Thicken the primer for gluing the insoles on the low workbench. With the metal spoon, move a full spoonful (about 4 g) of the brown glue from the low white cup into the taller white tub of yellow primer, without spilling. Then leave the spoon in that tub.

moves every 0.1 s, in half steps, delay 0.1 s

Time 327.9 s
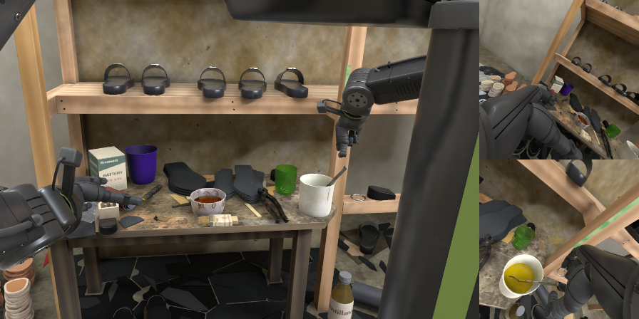C519 R565571475494600498515503599029t512510591i513568591m505536562r491533556l482534548e616500404 L455561385563531571575497434080t513510603i518411604m503411605r489410602l476412586e457516273

R524460456512504545500l500499501e506478385
R525466453511504543500e502474391
R526472451510506541500e495472399
R524478452509506538500l501500501e482484405
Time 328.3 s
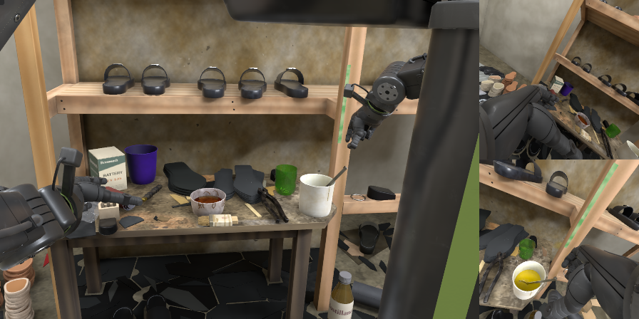C519 R568564468468595504517501599029t512511591i513568591m505536562r491533556l481533549e618495386 L455561385563531571575497434080t513510603i518411604m503411605r489410602l476412586e457516273

R519486460508504532500l501500501e477494418
R513490472506504523500e477502440
R509496485e486502465
Re493502485
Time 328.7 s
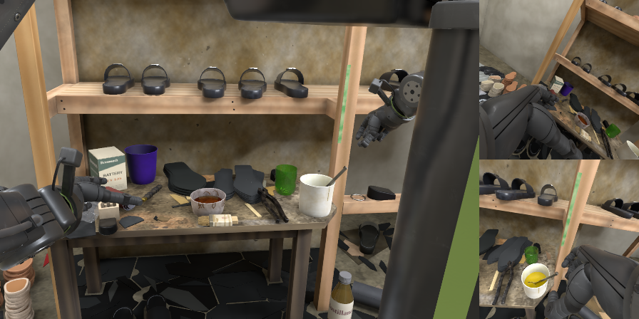C519 R570561461450586510520500598029t512510591i513568591m505536562r491533556l482533550e615493372 L455561385563531571575497434080t513510603i518411604m503411605r489410602l476412586e457516273

hold
hold
hold
hold
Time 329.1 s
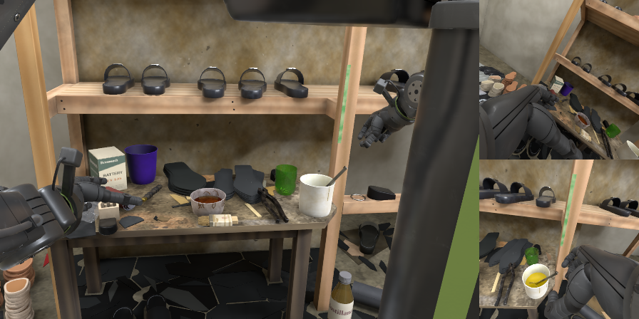C519 R571560461448585511520500598029t512510591i513568591m505536562r491533556l482533550e614493370 L455561385563531571575497434080t513510603i518411604m503411605r489410602l476412586e457516273

hold
hold
hold
hold
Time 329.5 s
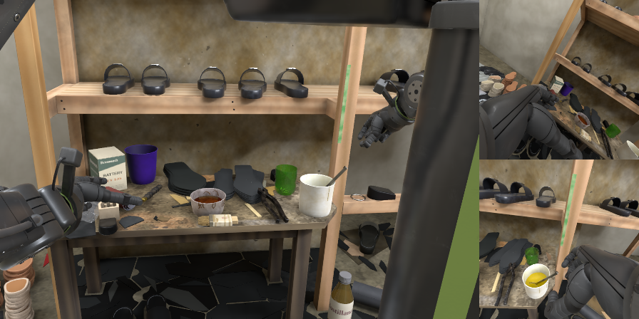C519 R571560461448585510520500598029t512510591i513568591m505536562r491533556l482533550e614493370 L455561385563531571575497434080t513510603i518411604m503411605r489410602l476412586e457516273

hold
hold
hold
hold
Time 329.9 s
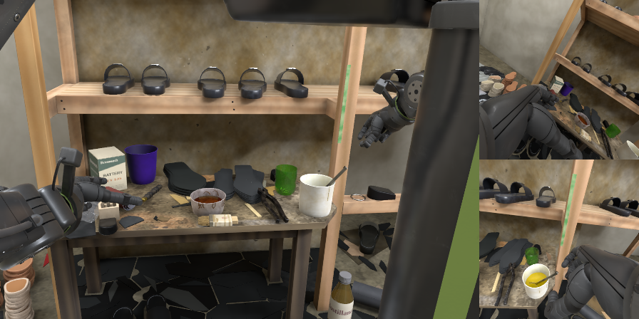C519 R571560461448585510520500598029t512510591i513568591m505536562r491533556l482533550e614493370 L455561385563531571575497434080t513510603i518411604m503411605r489410602l476412586e457516273

hold
hold
hold
hold
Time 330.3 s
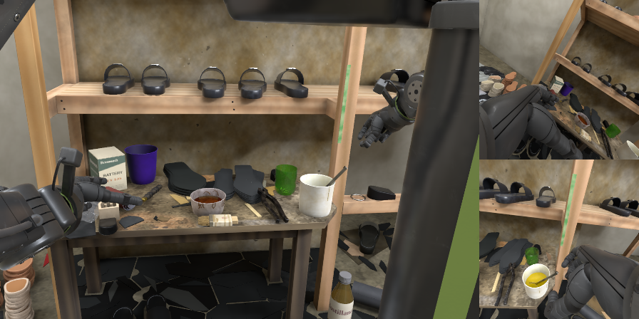C519 R571560461448585510520500598029t512510591i513568591m505536562r491533556l482533550e614493370 L455561385563531571575497434080t513510603i518411604m503411605r489410602l476412586e457516273

hold
hold
hold
hold
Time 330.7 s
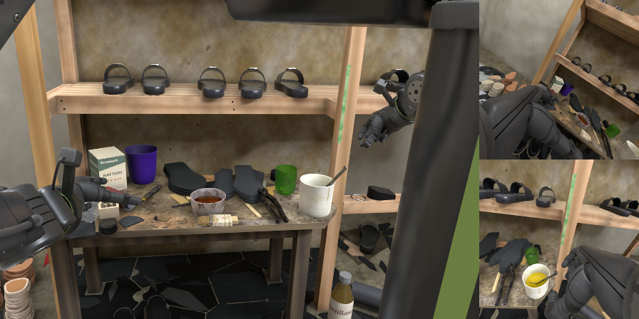C519 R571560461448585510520500598029t512510591i513568591m505536562r491533556l482533550e614493370 L455561385563531571575497434080t513510603i518411604m503411605r489410602l476412586e457516273

done
